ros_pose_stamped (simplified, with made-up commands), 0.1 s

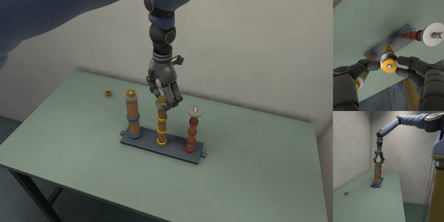R 152 -798 256, 0 0 -100, -99 13 0, 36, tips 0 -30 158, 15 28 160, -15 28 160. Base. Camera -330 -358 859, 51 -49 -71, -68 -74 2
pose: {position: {x: 0.1518, y: -0.7978, z: 0.2557}, orientation: {x: 0.659, y: -0.752, z: -0.001, w: 0.002}}
gripper: {position: 0.0355}
thumb: {thumb_x: 0.0000, thumb_y: -0.0298, thumb_z: 0.1580}
index: {index_x: 0.0152, index_y: 0.0283, index_z: 0.1604}
middle: {middle_x: -0.0152, middle_y: 0.0281, middle_z: 0.1601}
base: {forward: 0.0000, left: 0.0000, turn_left: 0.000}

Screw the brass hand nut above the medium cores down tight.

pose: {position: {x: 0.1517, y: -0.7976, z: 0.2563}, orientation: {x: 0.806, y: -0.592, z: -0.001, w: 0.002}}
gripper: {position: 0.0356}
thumb: {thumb_x: 0.0000, thumb_y: -0.0297, thumb_z: 0.1580}
index: {index_x: 0.0152, index_y: 0.0278, index_z: 0.1602}
middle: {middle_x: -0.0152, middle_y: 0.0282, middle_z: 0.1600}
base: {forward: 0.0001, left: 0.0000, turn_left: 0.000}
